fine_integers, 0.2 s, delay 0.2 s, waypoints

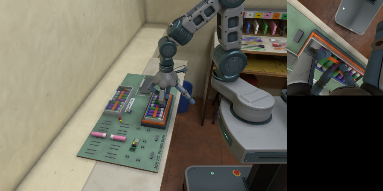R 396 -130 65, 1 1 -100, 33 94 1, 38, tips 0 -29 158, 126 0 136, 0 29 157, -20 0 125. Base. Camera 458 687 686, 4 -81 -59, -100 -2 -3
39556,-12967,6464,5318,30925,140,3849,0,-2866,15754,12622,0,13564,0,2884,15737,-2028,0,12491,0,0,0

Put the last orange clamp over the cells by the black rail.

39624,-13664,6454,4811,31009,144,3804,0,-2800,15751,12612,0,13594,0,2875,15742,-2034,0,12519,-1,0,0
